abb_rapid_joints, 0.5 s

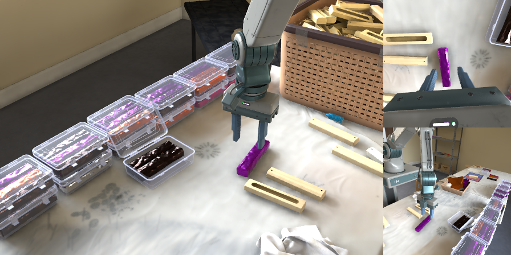R joints -2 49 -23 104 32 33 44, 550 -135 72, 0 -1 -100, 100 9 0, 49. Torso joints 393. Camera 181 566 641, 50 -66 -56, -81 -59 -3
MoveAbsJ [-2.4,48.8,-23.3,104.1,31.6,33.4,44.0], vmax, fine, tool0;
g_MoveTo 49.1;
Set_torso [393.5];

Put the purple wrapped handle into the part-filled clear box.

MoveAbsJ [-3.8,52.5,-19.2,107.0,34.9,26.1,44.3], vmax, fine, tool0;
g_MoveTo 46.2;
